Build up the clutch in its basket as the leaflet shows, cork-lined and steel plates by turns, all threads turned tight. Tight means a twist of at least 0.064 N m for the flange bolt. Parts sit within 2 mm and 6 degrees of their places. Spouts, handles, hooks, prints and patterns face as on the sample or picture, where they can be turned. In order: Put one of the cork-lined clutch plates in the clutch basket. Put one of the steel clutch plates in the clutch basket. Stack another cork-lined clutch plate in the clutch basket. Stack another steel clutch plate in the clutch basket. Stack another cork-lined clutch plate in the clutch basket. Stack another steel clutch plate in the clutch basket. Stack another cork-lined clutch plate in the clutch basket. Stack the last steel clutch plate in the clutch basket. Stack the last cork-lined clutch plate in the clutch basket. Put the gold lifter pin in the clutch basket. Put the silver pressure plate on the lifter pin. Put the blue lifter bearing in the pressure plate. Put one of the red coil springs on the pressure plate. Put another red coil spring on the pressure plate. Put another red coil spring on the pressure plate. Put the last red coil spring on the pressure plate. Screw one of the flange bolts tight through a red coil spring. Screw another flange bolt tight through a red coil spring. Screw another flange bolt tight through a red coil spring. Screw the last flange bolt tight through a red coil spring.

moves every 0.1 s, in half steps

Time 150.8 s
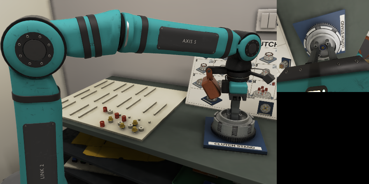C521 R571594425500600500472500404029

hold
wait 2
R498480499
R496462499
R485440504
R467430510
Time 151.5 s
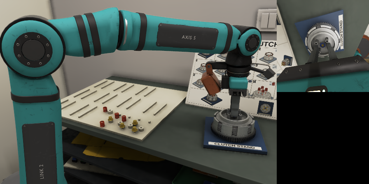C521 R570589425500600500472500404029

R433446522500504500500
R393464533500508500500
R368494541500512500500
R355510546500512500500
R349514547500512500500
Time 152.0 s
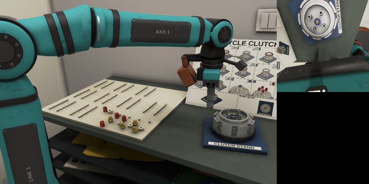C521 R550585432500600500467500406029

R345516549500512500500
R345516547503514501500
R345516548503514501500
R344516547503514501500
R345516548501512502500
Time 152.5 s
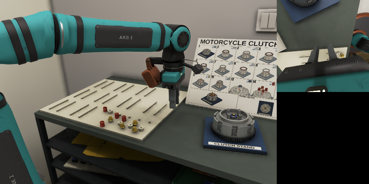C521 R522589441501600500459500409029

R345516549501512502500
R345516550501512502500
R345516551501514502500
R347520548501514502500
R360530544501512502500
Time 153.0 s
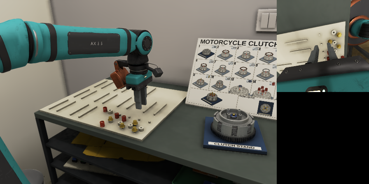C521 R493592451501600500451500413029

R379538537501510502500
R408540528501508502500
R437536519
R464524510
hold
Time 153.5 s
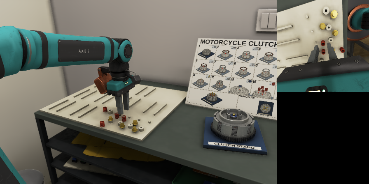C521 R478599455500600500447500415029

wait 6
R502498499
hold
hold
R501506497
R501514497
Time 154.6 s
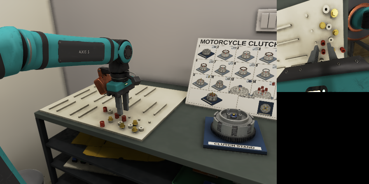C521 R478600456500600500447500415029

R501522497
R501526497
R499526498
R499522498
R499516498
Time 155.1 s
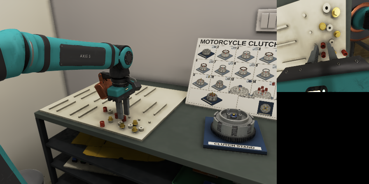C521 R478605455500600500447500415029

hold
hold
hold
R499498498502502499471
hold
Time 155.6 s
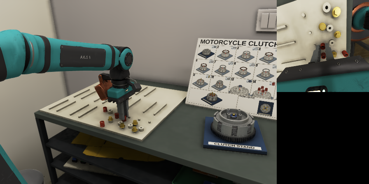C521 R478605455500600500447500415016

hold
R499498498500500500500
R499496498
R499482498
R499468498
R501458497
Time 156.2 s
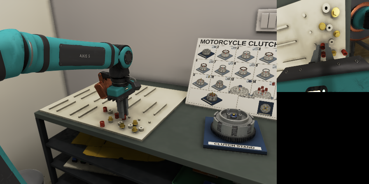C521 R478603455500600500447500415016

R501458497
R499468498
R499480498
hold
hold
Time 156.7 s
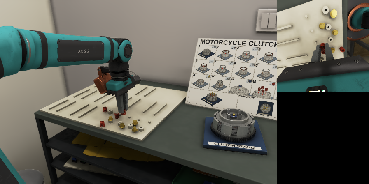C521 R478598455500600500447500415016

hold
R511486495500498500500
R525472491
R553450483500494500500
R581436475500492500500
R607432467500490500500
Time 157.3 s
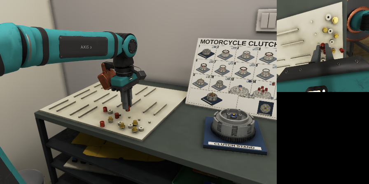C521 R484593454500600500449500414016

R626438462499488498500
R639454457499488498500
R648468456499488498500
R651480456499488498500
R652486455499488498500
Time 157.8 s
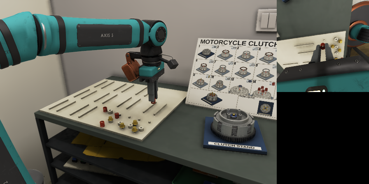C521 R509584447499600501455500410016

R651490454499488498500
R653490454499488498500
R652490453499488498500
R652490453499488498500
R652490454499488498500
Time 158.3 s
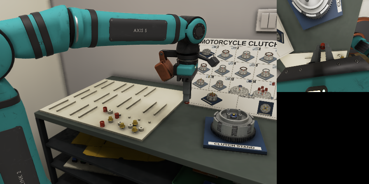C521 R538582438499600501463501407016

R652490454499488498500
R650490455499488498500
R646492457499488498500
R630496461499490498500
R609502466499492498500
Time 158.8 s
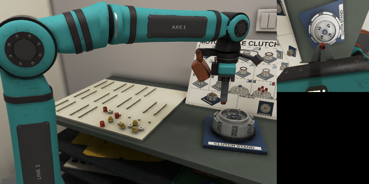C521 R566581430499600501470501405016

R574512477
R543520485
R519518492
hold
R499504498
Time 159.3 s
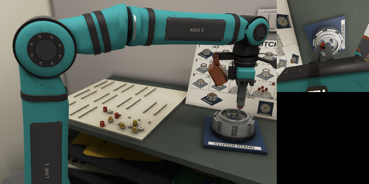C521 R576584427500600501472501404016

hold
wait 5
R496496499
hold
hold
R498498499
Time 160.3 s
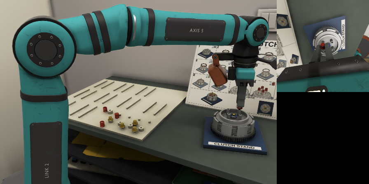C521 R576584427500600501472501404016

R498502499
R498506501
R496508501
R496510501
R498512499
